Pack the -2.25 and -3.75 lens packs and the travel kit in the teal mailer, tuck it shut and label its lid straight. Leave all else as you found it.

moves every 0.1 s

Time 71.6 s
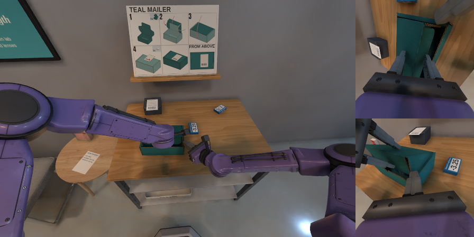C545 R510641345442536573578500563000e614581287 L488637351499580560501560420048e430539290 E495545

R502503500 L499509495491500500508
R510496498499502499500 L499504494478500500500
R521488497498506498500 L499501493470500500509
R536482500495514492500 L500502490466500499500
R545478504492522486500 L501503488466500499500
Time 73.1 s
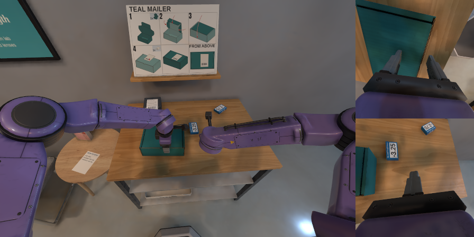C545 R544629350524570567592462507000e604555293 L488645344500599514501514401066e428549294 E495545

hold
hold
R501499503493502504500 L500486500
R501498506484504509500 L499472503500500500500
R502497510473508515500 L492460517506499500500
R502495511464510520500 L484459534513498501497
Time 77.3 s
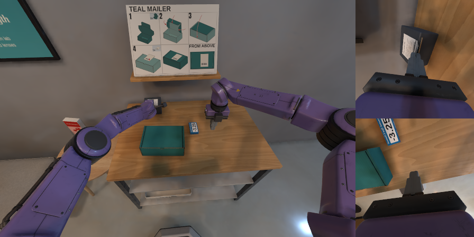C545 R545625356500600500600500499000e601559296 L459642418492557581506582443000e439578299 E495545

hold
hold
hold
L500491500
L500481500
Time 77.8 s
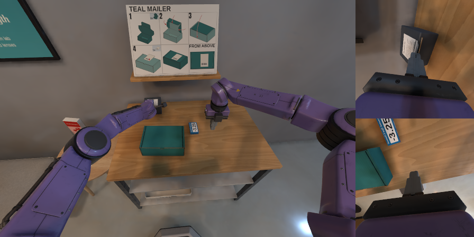C545 R545625356500600500600500499000e601559296 L459641418492558581506582443000e439578299 E495545

L500471500
L499467498502500500500
L500468493508499501500
L500471487515499502500e481464495
L503474478521500503500e480465495
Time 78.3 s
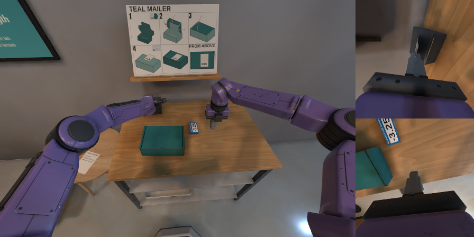C545 R545625356500600500600500499000e601559296 L459630416490550586505586450000e435567299 E495545

L508477468524501502500
L516481457522503501500
L523488445517503500500
L529494437511504500500
L531499433507503500500
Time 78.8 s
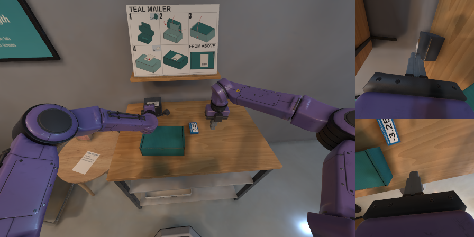C545 R545625356500600500600500499000e601559296 L466624397493529596502596471000e428555296 E495545

L531501432505503500500
L531503431505503500500
L530503431505503500500
L530504431505503501500
L530503431504503501500
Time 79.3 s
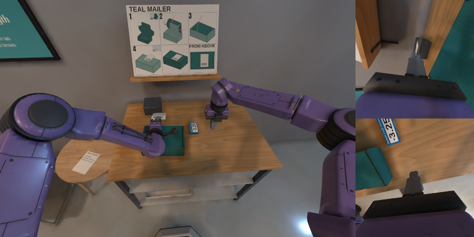C545 R545625356500600500600500499000e601559296 L477625371498522597501597478000e433546294 E495545

L530503432504502501500
L527503438504502501500
L523502447e529497498
L516502462503501501500
L509502477
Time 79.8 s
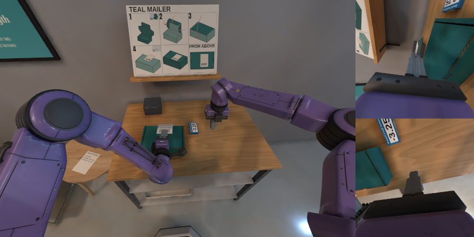C545 R544625356500600500600500499000e601559296 L486626350500518598500598482000e443543292 E495545

hold
hold
L501500499500500500500
hold
hold
hold
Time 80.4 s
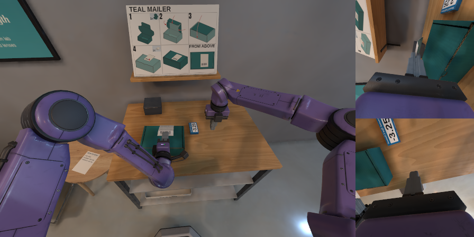C545 R545625356500600500600500499000e601559296 L487626349500517598500598483000e445543292 E495545

R486501503 L500509500
R471503506 L500519500
R452505510 L500528499500501500500
R439507513 L499532499
R431508515 L499532499
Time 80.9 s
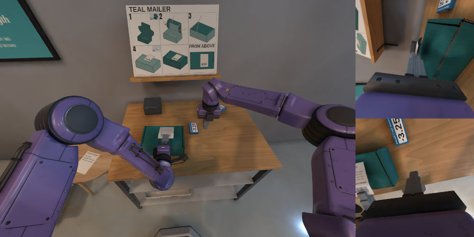C545 R534627359500600500600500499000e593559301 L487633349501517598500598483000e448548294 E495545

R428508515 L500530498
R426508515 L500522499
R426508516
R426508516
R427509516 L500501499
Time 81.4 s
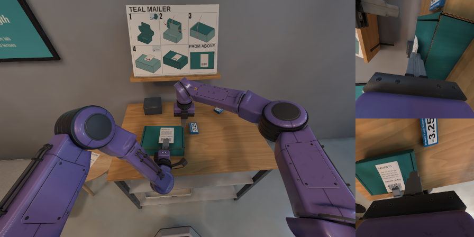C545 R506630365501600499600499499000e566563308 L487641348501517598500598483000e451555296 E495545

R436516513
R447524511
R466530507
R482532504
R493530502
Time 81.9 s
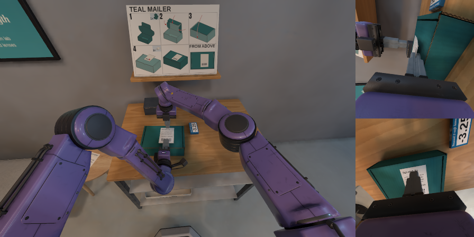C545 R488638369500600499600500499000e542572306 L487641348501517598500598483000e451555296 E495545

R499526501
R500518501
L500500500500500500510
L500498500500500500509
R500505500500499500500 L500497500
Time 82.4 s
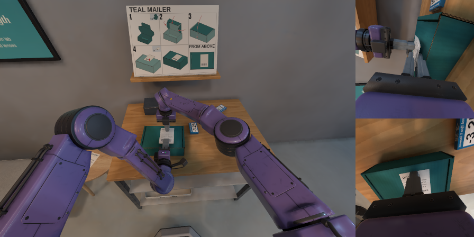C545 R487644370500600500600500499000e540576306 L487641348501517598500598483008e451555296 E495545

hold
L499498500
L499498491
L499496482
L500494473e503493497
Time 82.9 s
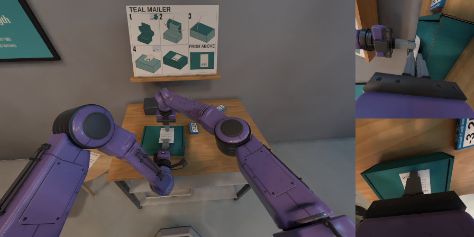C545 R487644370500600501600500500000e540576306 L487639346501517598500598483008e451553296 E495545

R500504500 L499491469e499493498
R500498497 L499486467e498489497
R500493492 L499480468
R500492483 L500477471
R500494476 L501478475
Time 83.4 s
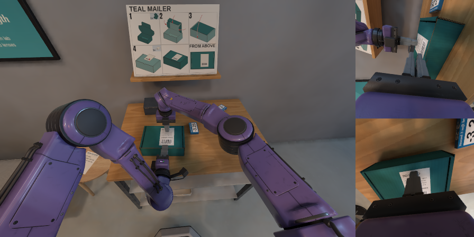C545 R487643367500600500600500500000e544574306 L487634334501518598500598482008e452548293 E495545

R501503478 L501484483
R500511485
R500512494
R500508498
R500499496
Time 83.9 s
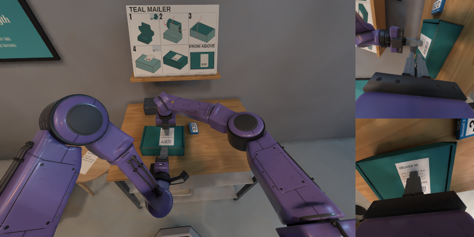C545 R487644363500600501600500500000e549573308 L487630330501517598500598483008e452545292 E495545

R500493492
R500492483
R500494477
R500503479
R500511486
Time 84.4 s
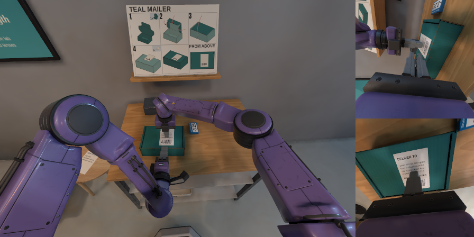C545 R487642357500600501600500500000e554570309 L487630330501517598500598483008e452545292 E495545

R500512494
R500508498
R500499496
R500493491
R500492482
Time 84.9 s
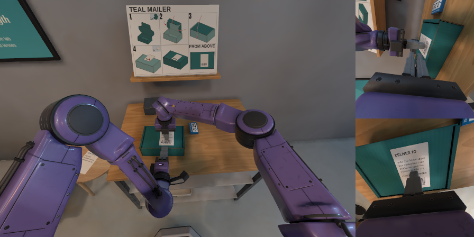C545 R487644354500600501600500500000e555571309 L487630330501517598500598483008e452545292 E495545

R500494476 L500499500
R500503478
R500511486
R500513494
hold
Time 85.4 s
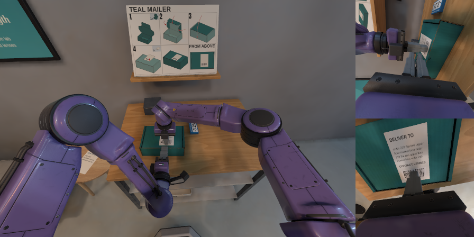C545 R487644348500600500600500500000e559570309 L487630330501517598500598483008e452545292 E495545

hold
hold
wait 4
L499501502
hold
hold
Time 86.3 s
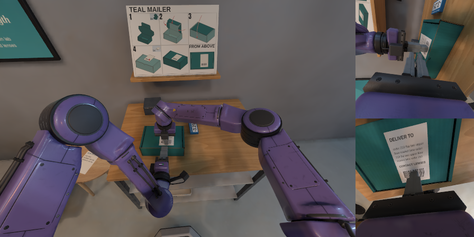C545 R487644348500600501600500500000e559570309 L487630330501517598500598483008e452545293 E495545

hold
hold
R500492500 L491495499500500500516
R501478499499500500510 L481489498500500500539
R509461499499500500507 L470482496
R519448498499500500517 L463478495500500500512
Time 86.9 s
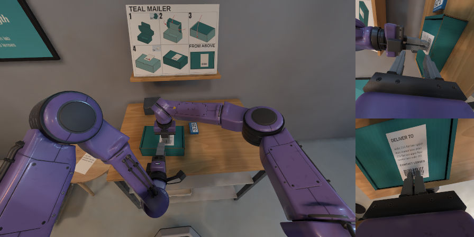C545 R487640348500600501600500500004e560567308 L483627329501518598500598482047e449542291 E495545

R537454496 L465479494
R552465495499500500521 L470482495
R564478495 L480489497
R570485495500500500513
R572488494
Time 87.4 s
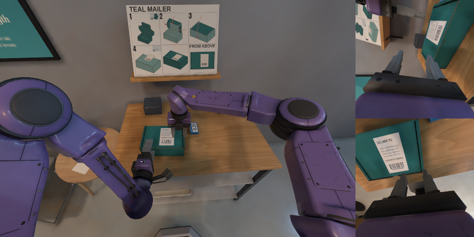C545 R506626346500600500600500500042e578559306 L472621328502518598500598482059e440534288 E495545

R572489494500500499512e561495477 L499499500
R571490494499500499500
R568490494499500499506
R559492495
R548493495
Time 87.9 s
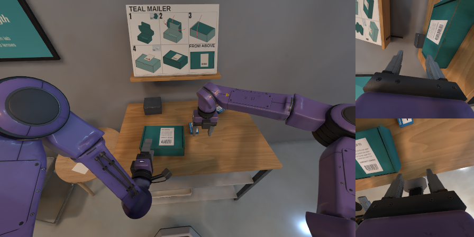C545 R531622344500600500600500500060e600557296 L472621328501517598499598483059e440534287 E495545

R531496497
R517498498
hold
hold
hold
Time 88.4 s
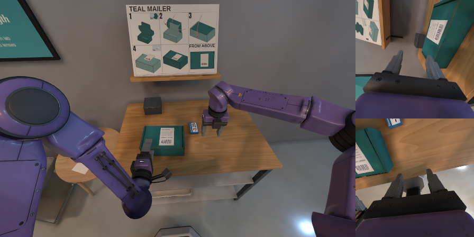C545 R539621343500600500600500500060e605556292 L472621328501517598499598483059e440534287 E495545

hold
hold
hold
hold
hold
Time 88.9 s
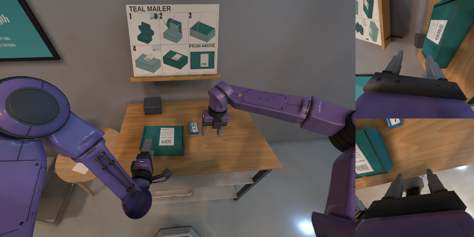C545 R539621343500600500600500500060e605556292 L472621328501517598499598483059e440534287 E495545

hold
hold
hold
hold
hold
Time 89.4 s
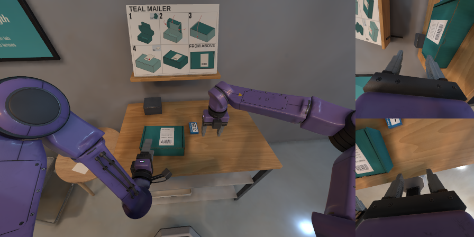C545 R539621343500600500600500500060e605556292 L472621328501517598499598483059e440534288 E495545

done
